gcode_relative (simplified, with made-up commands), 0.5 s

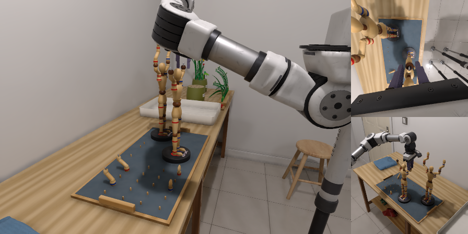R 655 -324 389, 0 -2 -100, -97 -26 1, 30. Base. Camera 395 523 486, 30 -89 -34, -94 -33 1

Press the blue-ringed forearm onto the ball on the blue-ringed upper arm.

G91 G1 X20.3 Y32.6 Z35.2 A0.0 B0.4 C5.5 S30.1
